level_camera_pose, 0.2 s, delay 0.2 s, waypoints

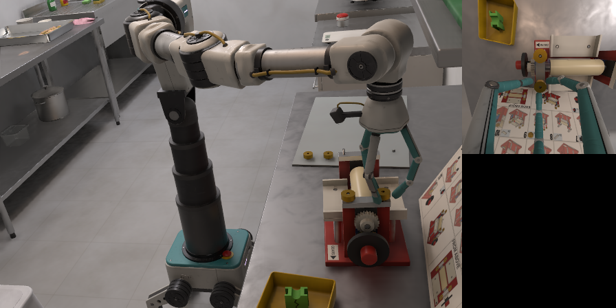R 221 556 830, -1 100 0, 62 0 78, 32, tips 0 -22 199, 20 12 200, -19 11 199. Base. Camera 727, -6 46 89, 99 13 0
R555639458499600500562500578032t500500500i500500500m500500500 B500500500

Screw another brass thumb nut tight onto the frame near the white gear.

R556639458499600500504500600034t500499500m499501500
